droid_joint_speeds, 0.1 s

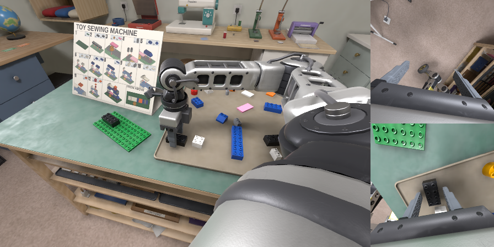R joints 58 71 -63 120 -100 92 21, 362 -304 28, 0 0 -100, 43 -90 0, 52. L joints 96 100 -85 113 -87 100 -120, 300 471 123, 0 0 -100, 72 -69 0, 110. Torso joints 327. Base. Head -47 42. Camera 97 -61 407, 51 -54 -67, -73 -68 0

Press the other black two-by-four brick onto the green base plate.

[-0.01, 0.00, -0.01, -0.02, -0.01, -0.02, -0.02, 0.52, 0.00, 0.00, 0.00, 0.00, 0.00, 0.00, 0.00, 0.00, 0.000, 0.000, 0.000, 0.00, 0.00, 0.00]
